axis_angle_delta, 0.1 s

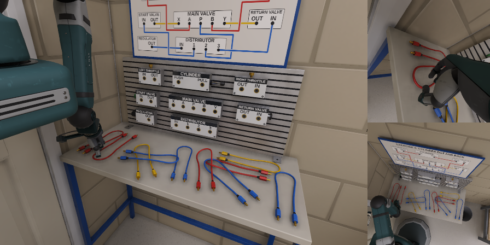R 391 213 31, 11 -11 -99, 72 69 1, 13, tips 18 28 106, 17 67 108, 7 43 74. Camera -62 -390 466, 82 42 -39, 46 -89 2

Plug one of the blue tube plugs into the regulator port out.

position: 0.8 -1.3 1.2; rotation: 0.40 0.21 -0.89 8.7; gripper: 1.3; thumb: 0.0 -0.1 0.0; index: 0.1 0.0 0.0; middle: 0.0 0.0 0.0
